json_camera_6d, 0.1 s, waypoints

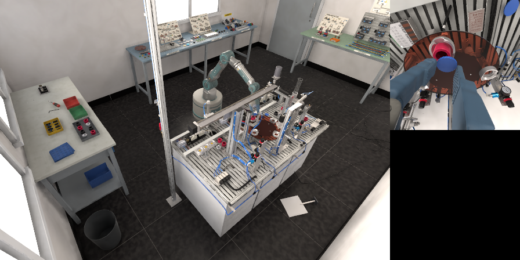R 581 -154 2008, 23 90 37, 96 -26 3, 39. Base. Camera 2240, 0 -73 -68
{"arm": {"position": [0.581, -0.154, 2.008], "rotation": [-0.125, -0.351, 0.928, 0.965, -0.261, 0.032], "gripper": 0.039}, "base": [0.000, 0.000, 0.000]}

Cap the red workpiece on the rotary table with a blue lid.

{"arm": {"position": [0.568, -0.140, 2.017], "rotation": [-0.128, -0.346, 0.930, 0.966, -0.256, 0.038], "gripper": 0.024}, "base": [0.000, 0.000, 0.000]}
